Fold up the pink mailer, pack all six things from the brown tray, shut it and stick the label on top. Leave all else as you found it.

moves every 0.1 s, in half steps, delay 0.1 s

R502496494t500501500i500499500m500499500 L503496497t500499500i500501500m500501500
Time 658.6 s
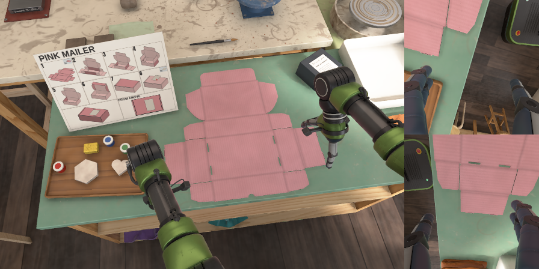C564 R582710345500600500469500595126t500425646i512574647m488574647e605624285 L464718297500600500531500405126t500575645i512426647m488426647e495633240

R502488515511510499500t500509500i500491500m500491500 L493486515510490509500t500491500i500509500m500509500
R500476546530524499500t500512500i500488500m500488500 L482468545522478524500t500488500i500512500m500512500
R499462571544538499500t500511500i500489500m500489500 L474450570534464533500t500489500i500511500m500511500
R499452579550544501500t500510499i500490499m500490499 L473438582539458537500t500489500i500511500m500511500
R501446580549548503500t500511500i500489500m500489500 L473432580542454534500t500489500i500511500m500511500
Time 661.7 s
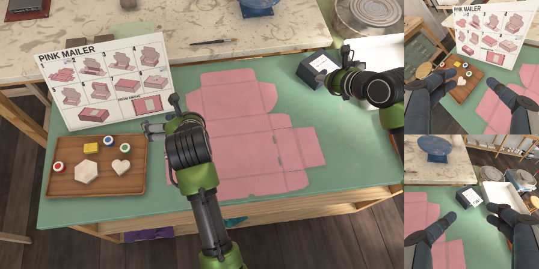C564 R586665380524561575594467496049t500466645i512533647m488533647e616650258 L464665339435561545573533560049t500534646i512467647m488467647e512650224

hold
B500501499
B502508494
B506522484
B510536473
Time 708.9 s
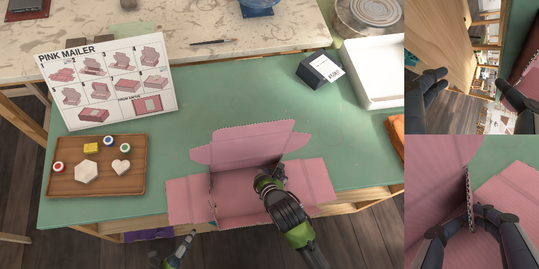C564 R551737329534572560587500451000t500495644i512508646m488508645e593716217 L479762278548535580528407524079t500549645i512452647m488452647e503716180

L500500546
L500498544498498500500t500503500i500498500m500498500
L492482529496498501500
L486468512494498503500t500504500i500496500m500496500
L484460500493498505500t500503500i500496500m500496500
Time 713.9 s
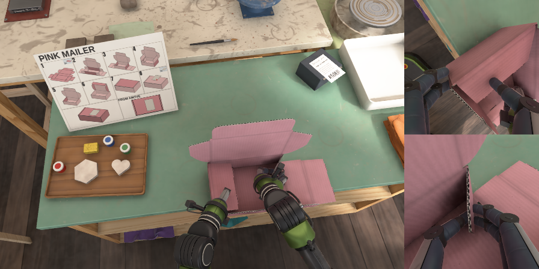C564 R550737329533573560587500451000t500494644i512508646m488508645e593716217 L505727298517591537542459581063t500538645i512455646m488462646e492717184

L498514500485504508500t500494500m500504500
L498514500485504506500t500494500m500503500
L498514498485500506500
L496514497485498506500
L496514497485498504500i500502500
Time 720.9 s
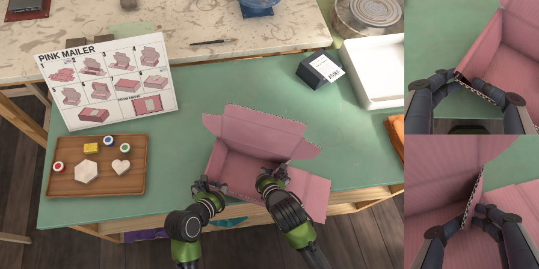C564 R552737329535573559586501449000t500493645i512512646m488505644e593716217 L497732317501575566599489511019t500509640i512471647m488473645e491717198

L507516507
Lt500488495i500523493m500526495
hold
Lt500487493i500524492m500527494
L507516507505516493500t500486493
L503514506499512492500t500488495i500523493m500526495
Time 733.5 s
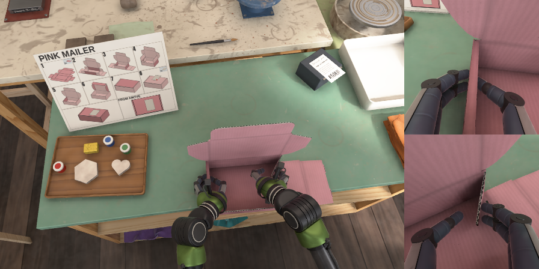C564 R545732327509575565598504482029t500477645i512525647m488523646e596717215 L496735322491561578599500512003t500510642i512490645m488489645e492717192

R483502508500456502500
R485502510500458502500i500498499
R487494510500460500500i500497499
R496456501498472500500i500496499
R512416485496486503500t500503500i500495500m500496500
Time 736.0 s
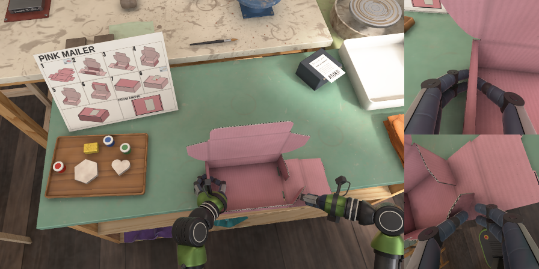C564 R573731307462586535589543490011t500486645i512514647m488514647e601717204 L495735322490561578599500513003t500509642i512489645m488489645e492717192

R423492532509492481500
R418496513511490481500t500498500
R418500491510486485500
R421502475510484487500 Lt500482490i500515493m500516493
R427504460510482489500 L504520501t500494497i500505498m500506498
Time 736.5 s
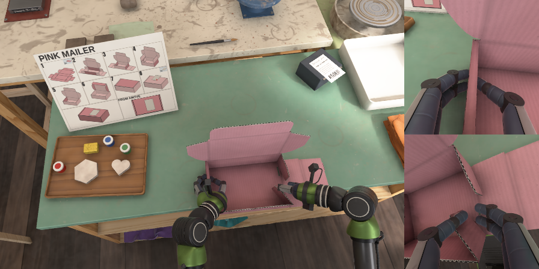C564 R557728313472588538595530499012t500485645i512514647m488514647e600717213 L495735322490561578599500513003t500509642i512489645m488489645e492717192

R440498454509484491500t500499501 L504518501t500501500i500499500m500499500
R475462473504488499500 L504514501t500502500i500498500m500498500
R521426497499496508500t500495501i500505500m500505500 L504504501t500503500i500497500m500497500
R572424502491502523500t500488500i500513500m500515500 L504470501t500503500i500496500m500496500
R610450491483506536500t500480500i500521500m500526499 L506430503t500515502i500486501m500487501
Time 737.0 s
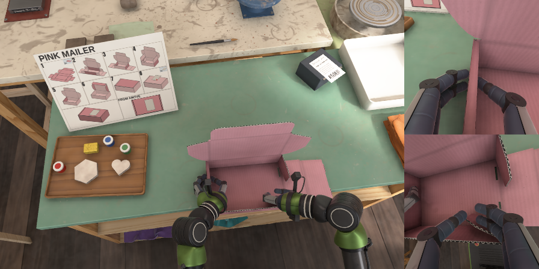C564 R549721307471587540596528509017t500482646i512516647m488516647e600717213 L496734322490561578599500512009t500513643i512487645m488486645e492718192

R632472475478510545500t500476499i500526500m500529499 L511396508508498501500t500519502i500484501m500485501
R639482468478512547500t500478499i500524499m500523499 L521388507500500502500t500515502m500487501
R634500465483514550500i500516499m500513500 L540418501483500504500
R622524466489518551500 L559454494467502506500
R597558467500526548500t500497500 L573488483455502506500
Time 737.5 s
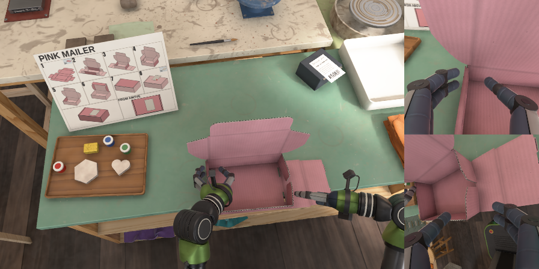C564 R574715303447579531583556498074t500454645i512545646m488547646e602717208 L499716323489561578599501512042t500530645i512471646m488471646e491717199

R573586467506534545500 L574510478451504506500i500499500
R557602465513538542500 L561542478457502506500
R549608464515540542500 L543572482467502504500
R545612466515540540500 L524598487
R535616468515540538500 L511606493492502501500
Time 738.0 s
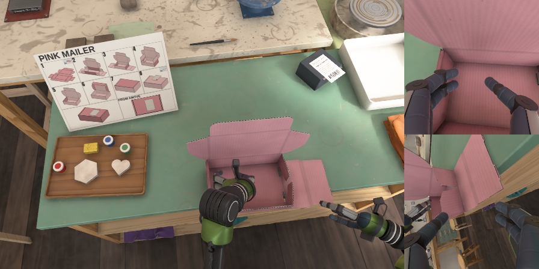C564 R591732296432554549555582485080t500451645i512547646m488548647e594716192 L514721320487583555599509509044t500531645i512470646m488470646e494715212

R503618478510530530500 L503588496
R468616486506520519500 L498560498
R450598493 L498540498
R452574496500504502500 L498532498
R470542498 L498532498t500502501
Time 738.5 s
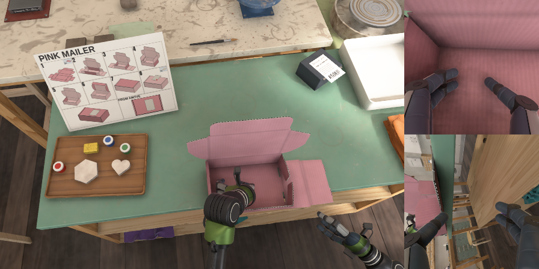C564 R590757292434535566532593483080t500451645i512548646m488548647e590715188 L515738319487584553599510508043t500530645i512470646m488470646e494716207

R484520500 L496532497m500500501
L496532497
Lt500504502
Lt500505502m500501502
hold
Lt500506502
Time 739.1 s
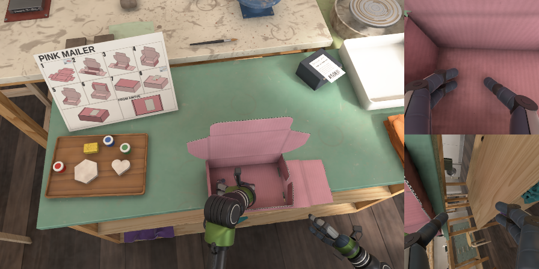C564 R587762292434536567532593482080t500451645i512548646m488548647e591715187 L515738319488583554599510508043t500529645i512470646m488469646e494716207

R499498504 Lm500501502
Lt500506502
R499498504 Lt500507502
hold
Lt500507503
Lt500508503m500500502
hold
R496500514 Lt500509502
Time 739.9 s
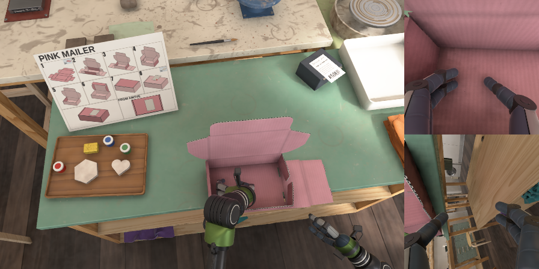C564 R587761292434536566532593482080t500451645i512548646m488548647e591715187 L515737319488583554599510508043t500529646i512470646m488470647e494716207

R492500531500498500500
R489500549
R488500557500498498500 Lt500510501
R490500547
R492500529
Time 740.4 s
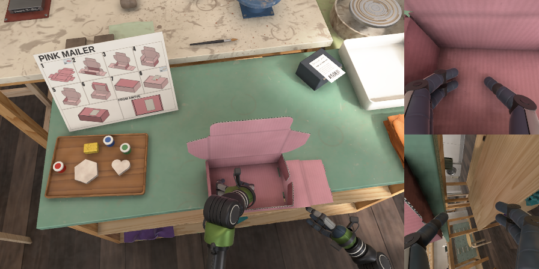C564 R585761300434536566533593483080t500451645i512548646m488548647e595716191 L515737319488583554599510508043t500530646i512470646m488470647e494716206

R496500512500500500500 Lm500499501
Lt500510501
Lt500511502m500498501
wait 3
R502502502
Lt500512502m500497502
hold
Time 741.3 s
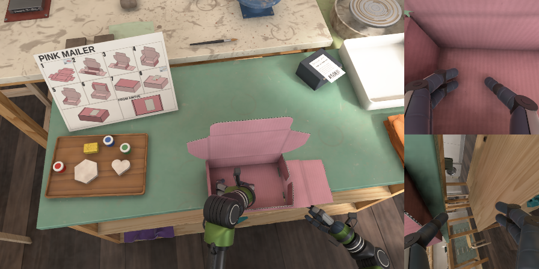C564 R584761302434536566533593483080t500451645i512548646m488548647e596717193 L515737319488583554599510508043t500530645i512470646m488470646e494716207

hold
R506486503498500498500t500498500i500503500m500502500 L498532500
R514468502495500495500t500496500i500504500m500503500 L498530500t500513502m500496502
R516458502493502493500t500495500i500505500m500504500 L498528500
R510456499491500491500
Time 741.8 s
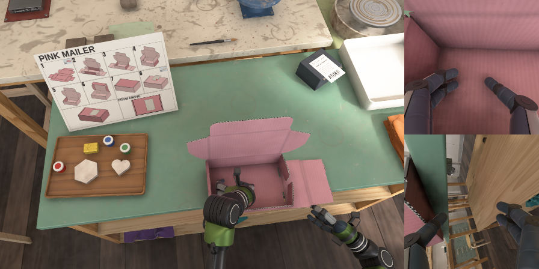C564 R586758302434538565535592482084t500449646i512550646m488550647e596717193 L515737319488583554599510508043t500531645i512470646m488471646e494716207

R506452501489498488500t500495500i500504500m500504500
R504442503486496484500t500495500 Lt500513502m500495502
R497436504486496482500t500495500m500502500
R491434505486494482500t500495499 Lm500494502
R489434509488490484500
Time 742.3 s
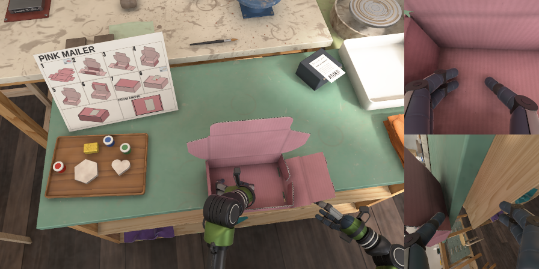C564 R587746301438551560545585474092t500445646i512554646m488554647e593716188 L515737319488584553599510508043t500531645i512470646m488471647e494716207

R488434513492486487500
R484434514494486487500 Lt500514502m500493502
R480436513496484487500
R474440515498484488500t500498500
R469444518500482488500t500502500i500498500m500498500 Lm500492501
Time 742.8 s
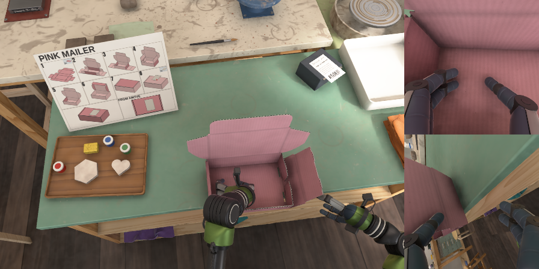C564 R584731303439561550557578475094t500443645i512554646m488554647e596716191 L515737319488584553599510508043t500531645i512470646m488471647e494716207

R461450519501478490500t500507501i500494501m500495501
R455456520503476490500t500517501i500486501m500487501
R449462521505476493500t500525498i500479499m500480499 Lm500492502
R445468521507474493500t500499499i500499499m500499499 Lt500515502m500492502
R444478523509470493500t500490499
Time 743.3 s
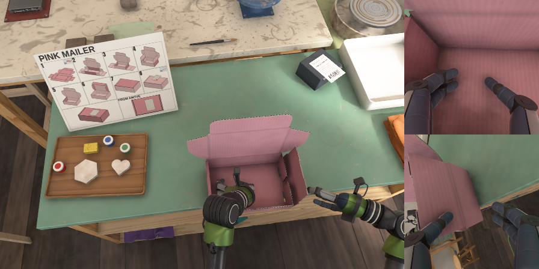C564 R574721307436565541566574487058t500464645i512539646m488540647e600717200 L515737319488584554599509508043t500531645i512470646m488470646e494716207

R448490527509464493500t500491500i500503500m500502500 Lm500491502
R451502532508466497500t500491500i500503500m500502500
R453512532506470503500t500499500i500499500m500499500 Lt500516502
R454520530501482508500t500498500m500499500
R456524528497494508500t500503500i500497500m500497500
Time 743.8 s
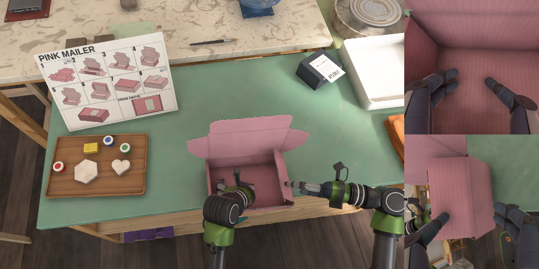C564 R563720313429564529568573508074t500453645i512545646m488545647e603717214 L515737319488584554599509508043t500531645i512470646m488470646e494716207

R463522523499504492500t500509500i500493500m500493500 Lm500490502
R471518518506508473500t500519498i500485499m500486499
R478514515511510461500t500529494i500478497m500478497 Lt500517501
R482514512513510459500t500531492i500476496m500477495
R484514514513508459500t500493502i500505501m500503501
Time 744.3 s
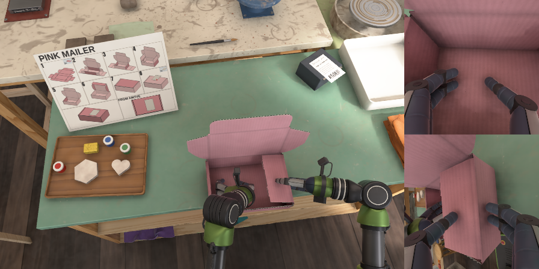C564 R557724317439572533578562508040t500473643i512528645m488533646e602717217 L515737319488584554599509508044t500531645i512470646m488470646e494716207

R484516516515508462500t500484505i500510503m500503502
R483518518517506462500t500478506i500513503m500506502 Lm500490502
R488518517517506462500t500490502i500503501m500500501
R494516515517506462500t500499500i500498500m500499500 Lt500515502m500490502
R496514516517504464500t500509498i500493499m500495499 Lt500508501i500501500m500495501
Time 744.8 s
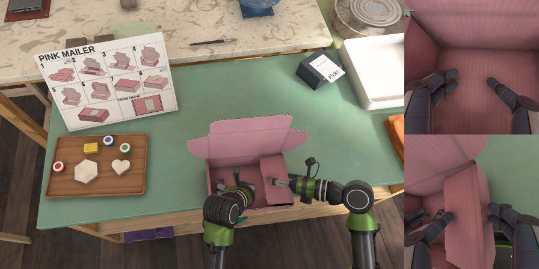C564 R554727320464582545593535510058t500460647i512535647m488535647e600717217 L515737319488584554599509508048t500534645i512470646m488469647e494716207

R498514516514504468500t500511498m500495499 Lt500494499i500506499m500505499
R500514516514504472500i500496499 Lt500485497i500511498m500512498
R500514514515504476500t500508499i500498499m500497499 L498528498t500480495i500513497m500516497
R500514512515502480500i500498500m500497500 Lt500482496
R503512510515502482500t500506500i500497500m500497500 Lt500493498i500502499m500512499
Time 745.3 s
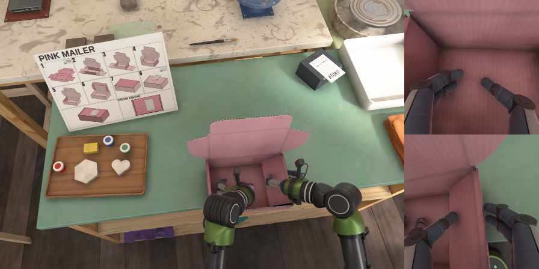C564 R554730323484582556599512510043t500468645i512528646m488530646e599717216 L515738319486584553599511508028t500520642i512480644m488470645e494716207

R505510511514500484500t500505500m500497500 Lt500514504i500488503m500499503
R507510511514500486500t500505500i500497500m500497500
R504512513514502488500i500497500m500497500
R504516519512504489500t500505500i500497500m500497500 Lt500512503m500498503
R503520525509508491500t500505500i500497500m500497500 Lt500513503m500499503
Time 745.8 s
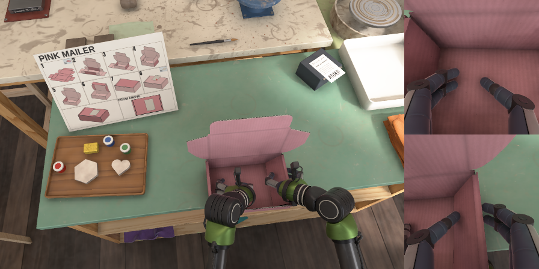C564 R555732326495576565600499509035t500473645i512524646m488525646e599717213 L515738319486584553599512508036t500523643i512470647m488469645e494716207

R503518523507506495500i500497500 Lt500514503m500499503
R506514513504500501500t500505499i500497500m500497500 Lt500515503
R509508505501492508500t500505499i500497500m500497500 Lt500515503
R512506502498486516500t500506498i500496499m500496499 Lt500515503
R512502502497482520500t500507498i500496499m500496499 Lt500516502
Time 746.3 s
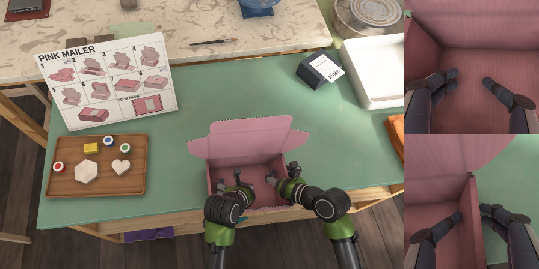C564 R556734329492574567599501511027t500477645i512520646m488521646e599717213 L515738319486584553599511508039t500527645i512470647m488471647e494716207

R512498502497480522500t500508498i500496499m500496499 Lt500517502m500497503
R510496501497482520500t500508498i500496499m500496499 Lt500517502
R508496501498486518500t500508498i500496499m500496499 Lt500517502m500497502
R504496501499490510500t500509497i500496499m500496499 Lm500496502
Rt500510497i500496499m500496499
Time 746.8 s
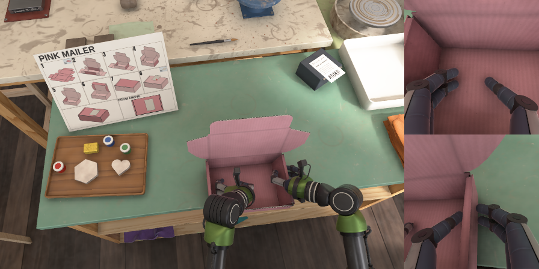C564 R557734329475573564597514522020t500479644i512515645m488516645e600717215 L515737319487584553599510508043t500531645i512470647m488471647e494716207

R504498501500498502500t500512497i500495499m500496499
R504498503t500512496i500494498m500496499 Lt500515501m500495501
Rt500513496i500493498m500495499
Rt500514495i500492498m500494499
R504498503501504494500t500515494m500493498 L502528498496500499500
R504498503501508492500t500516494i500491497 Lm500494502
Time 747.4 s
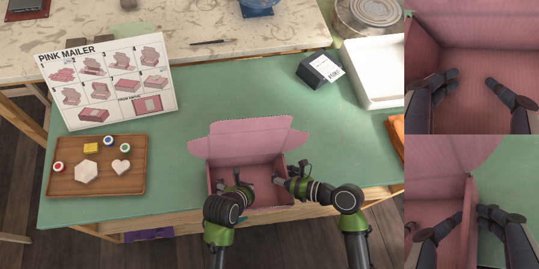C564 R557734329473573563596515523017t500480644i512515645m488515645e600717215 L515737319487584553599510508044t500532645i512470647m488471647e494716207

R504496503500500500500t500517494i500491497m500493498
R508494503500490512500t500518493i500490496m500492497 Lt500514502
R508494503500486516500i500489496m500491497
Rt500519492m500490496 Lm500494501
Rt500519492i500487495m500489496 Lt500512502
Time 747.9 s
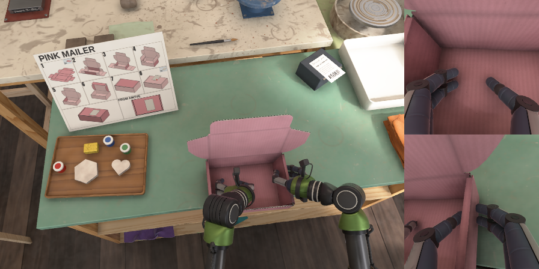C564 R558734329470572562595518525015t500482644i512514645m488514645e600717215 L515737319488584553599509508046t500533645i512470647m488470647e494716207

Rt500520492i500486495m500488496 Lm500494501
Rt500519491i500485494m500487495 Lt500510502
Rt500519491i500484493m500486494 Lt500509502m500497501
R500494500502500498500t500518492i500483493m500484494 Lt500508501
R496496499507508493500i500482492m500483493 L499530496t500508501m500498501
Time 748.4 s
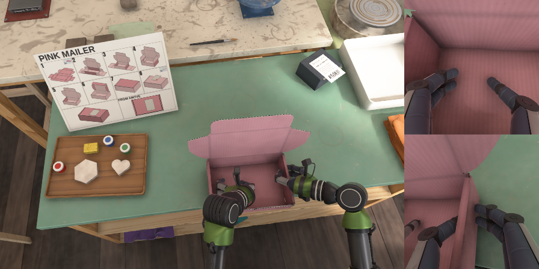C564 R558734329468572562595519526005t500490642i512512645m488512645e600717216 L515737319489584554599508508049t500535646i512470647m488467647e494716207

R496500497512514487500t500516493i500481492 Lt500507501
R494504497516520484500t500517491i500481491m500483492 Lm500499501
R494506497519520482500t500515493i500482492m500484493 Lt500506501
R492512497520520483500t500512495i500484493m500486494 Lm500500501
R494520497522516485500t500510496i500485494m500488495 Lt500505501
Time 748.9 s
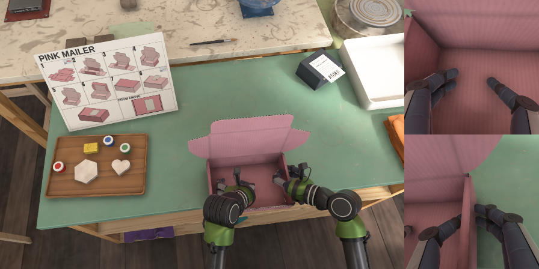C564 R558734329482568571598508517004t500490642i512511645m488511645e600717210 L515737319488583554599508508049t500534646i512470647m488467647e494716207

R494528497519512490500t500508497i500486494 Lm500501501
R496534497517506496500t500507498i500487494m500490496 Lt500504501
Rt500508497i500491496m500493498
Rt500508497i500492497 Lt500503501m500502500
Rt500507497i500493497m500495499 Lm500503500
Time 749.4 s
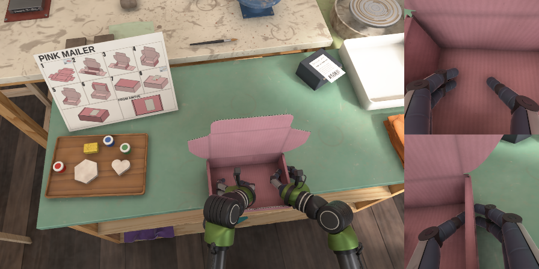C564 R558734329492561579599501510004t500489643i512511646m488511644e601717205 L515737319488583554599509509048t500534646i512470647m488467647e494716207

Rt500506498i500494497m500495499 Lt500502501
Rt500505498m500496499 Lm500504500
Rt500504499i500496498m500497499 Lt500501501
R496528499t500501500i500498500m500499500
R496522499t500499500i500501500m500501500 Lt500500501m500505500
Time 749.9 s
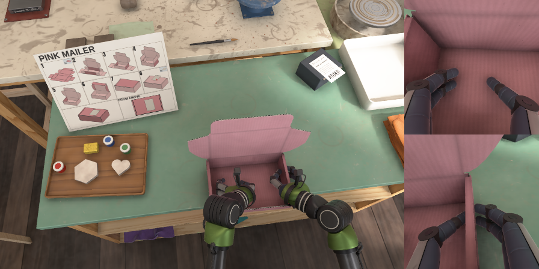C564 R558735329492561579599501510005t500490643i512512646m488512645e601717206 L515737319488583554599509509048t500534646i512470647m488467647e494716207

R496518499t500498500i500502500m500502500 Lt500499500
R496512499t500497500i500503500m500503500 Lm500506500
R496508499t500496500i500504500m500504500 Lt500498500
R496504497t500487501i500511500m500510500 Lm500507499
R498500498t500488502m500510501 Lm500508499
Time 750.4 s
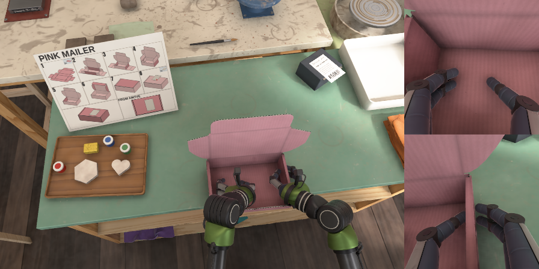C564 R558734329491561579599501510012t500486643i512515646m488515645e601718205 L516737319488583554599509509048t500534646i512470647m488467647e494716207

R498490498t500494502i500505501m500505501 Lt500497500
R503454494t500490501i500510501m500510501 Lm500509499
R512412489t500484501i500516501m500516501 Lt500496500
R534390486t500476500i500524500m500524500 Lm500510499
R558390488t500473500i500527500m500527500 Lt500495500
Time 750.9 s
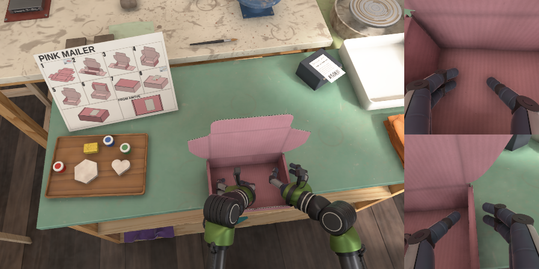C564 R558726328492558581599500510042t500470645i512529647m488529647e601717205 L516737319488583554599509508048t500534645i512470647m488467647e494716207

R572398491495500507500t500479500i500522500m500522500 Lm500511499
R571406497488500515500 Lt500494500
R549426509476500527500i500506499 Lm500512499
R524450517467500536500 Lt500493500
R505464525460500543500 Lm500513499
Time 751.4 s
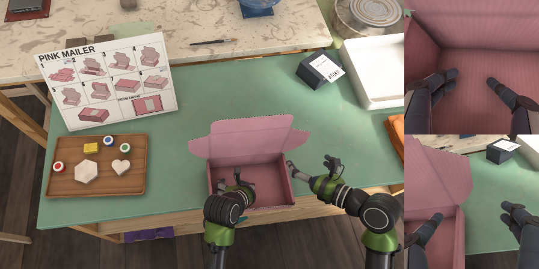C564 R572704326487562577599509510099t500442646i512558647m488557647e601717213 L516737319488583554599509509048t500534645i512470647m488467647e494716207

R497470526458500545500 Lt500493500
R497470526458500545500 Lm500514499
R497472526460500545500 Lt500492500
R497472526460500545500
R495472526460500545500 Lt500491500m500515498
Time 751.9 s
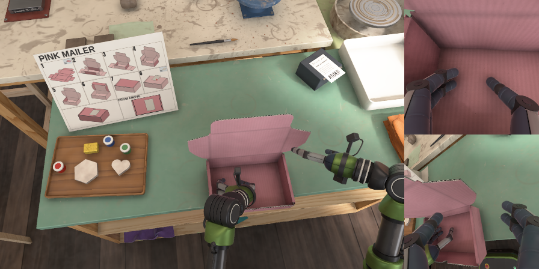C564 R571696332460575553588547500100t500441646i512558647m488558647e604713234 L516737319488583554599509508046t500533646i512470647m488468647e494716207

R495472526460500545500
R495472526459500547500
R495472526459500547500 Lt500495499
R495474526460502545500 Lt500497500
R495474524460502545500 Lt500498500m500509499
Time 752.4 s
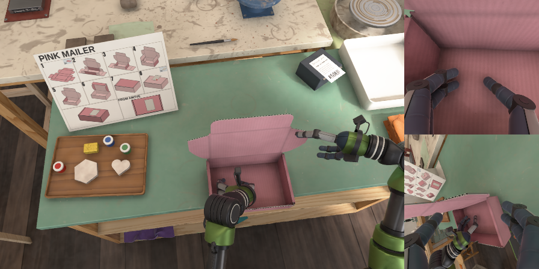C564 R570690337434569529566572480100t500441646i512558647m488558647e608708245 L516737319488584554599509508040t500528645i512470647m488472646e494716207

R495474524460500545500 Lt500499500
R495474524461500547500 Lm500508499
R495476524462500545500 Lt500499500m500507500
R495476524460500545500 Lt500501500
R493478523460500543500 Lm500506500
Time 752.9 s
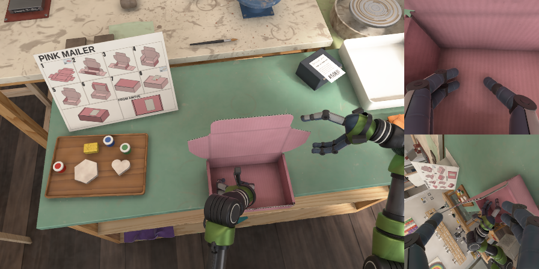C564 R569684341413547511539581456100t500441646i512558647m488558647e610705250 L515738319487584553599510508040t500529645i512470647m488473646e494716207

R493480519467502538500 Lm500505501
R494484513476502529500 Lt500502501m500504501
R497490508485502518500 Lm500503501
Lm500502501
Lt500503502
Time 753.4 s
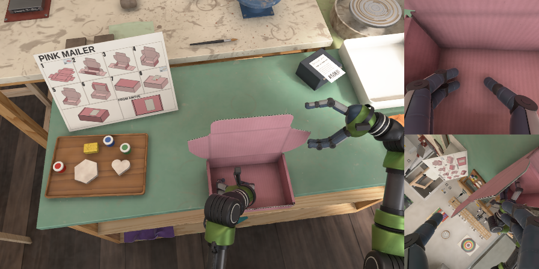C564 R568679345404527503520577439100t500441646i512558647m488558647e610704252 L515738319487584553599510509040t500529645i512470647m488473646e494716207

Lm500501502
Lt500504502m500500502
hold
Lt500505501m500499501
R496500499 Lt500506501m500498501
Lm500497501
R496500497 Lt500507502
Lm500496502
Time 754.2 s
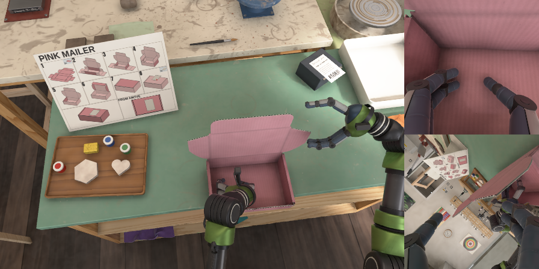C564 R567679345404526504519577439100t500441646i512558647m488558647e610705251 L515738319487584553599510508040t500529645i512470647m488473646e494716207

L497528496t500508502m500495502
Lt500509502
Lm500494503
R486504500 Lt500510502
R464510501 Lm500493503
R441516502502498500500 Lt500511502m500492503
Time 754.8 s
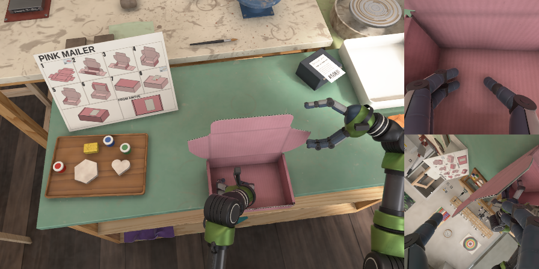C564 R566680344404526503519577439100t500441646i512558647m488558647e610705251 L515737319488584553599510508040t500529645i512470647m488473646e494716207

R433518503 Lt500511501m500491502
R429518501504500499500 Lt500512501m500490502
R431518501 Lm500489502
R443516501508498499500t500502500i500497500m500499500 Lt500513502
R466510501518496500500t500514501i500489501m500490501 Lt500513502m500488503
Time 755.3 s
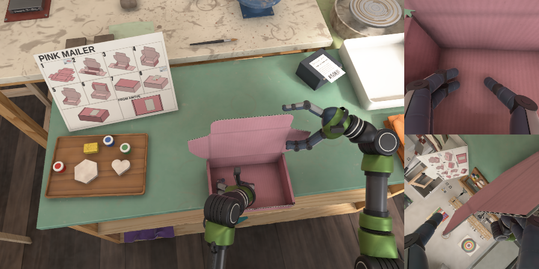C564 R552684345404527504520578441100t500441646i512558647m488558647e604706250 L515738319487584553599510508041t500530645i512470647m488473646e494716207

R486504500526492499500t500504500i500495500m500496500 Lm500487503
R496500499531492498500t500502499i500497500m500497499 Lt500514502m500486503
R496500503531494494500t500499499i500499500m500501499 Lm500485503
R492498513532500486500t500509500i500493500m500494500 Lm500484503
R487500520533506478500t500503500i500497500m500497500 Lt500515502
